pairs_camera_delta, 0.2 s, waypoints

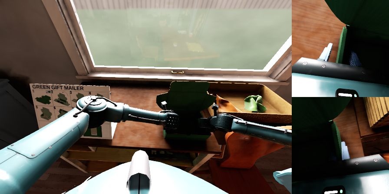R 337 161 638, 3 24 97, 100 3 -3, 9. L 112 148 636, 3 23 97, 100 5 -5, 50. Base. Camera 573, 0 -74 -67

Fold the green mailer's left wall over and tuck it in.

R: position x=+0 y=+5 z=+5 rotation rx=+1.4 ry=+0.4 rz=+0.0 grip=-9 | L: position x=-4 y=+1 z=+3 rotation rx=+0.1 ry=-0.1 rz=+0.1 grip=-38 | base forward=+0 left=+0 turn_left=+0.0
